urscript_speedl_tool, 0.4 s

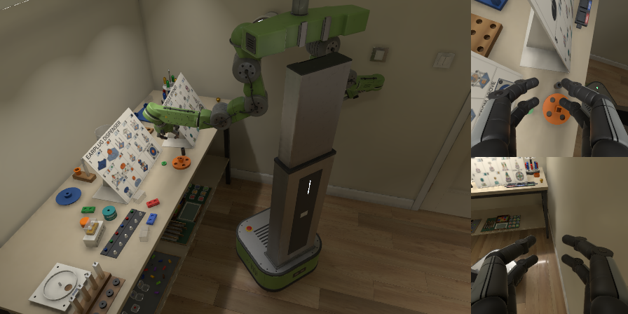R 588 991 1747, -78 54 32, 38 0 92, 40, tips 18 -28 147, 18 28 146, -18 28 146, -18 -28 147. L -351 987 1369, 10 85 52, 99 -10 -3, 34, tips 18 25 147, 18 -25 147, -18 -25 147, -18 25 147. Base. Camera 1150, -1 64 77, 100 1 0

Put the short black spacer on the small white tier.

speedl(in_tool([0.000, 0.000, 0.000, 0.00, 0.00, 0.00]), a=5) # right
rq_move(173) # right
set_thumb([0.000, 0.000, 0.000]) # right
set_index([0.000, 0.000, 0.000]) # right
set_middle([0.000, 0.000, 0.000]) # right
set_ring([0.000, 0.000, 0.000]) # right
speedl(in_tool([-0.007, 0.071, 0.161, -0.22, 0.10, 0.68]), a=5) # left
rq_move(185) # left
set_thumb([0.000, 0.000, 0.000]) # left
set_index([0.000, 0.000, 0.000]) # left
set_middle([0.000, 0.000, 0.000]) # left
set_ring([0.000, 0.000, 0.000]) # left
set_base([0.000, 0.000, 0.000])
